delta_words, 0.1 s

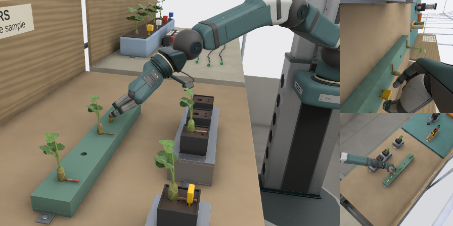R -113 310 691, -71 68 20, -26 1 -97, 19, tips 15 23 125, 15 70 126, 6 44 74. Base. Camera 1199, 2 41 91, 100 -5 0

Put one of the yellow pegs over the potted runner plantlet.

R left 10 down 13 away 2 tipaway 0 open 1t500500500i500500500m500500500 B500500500
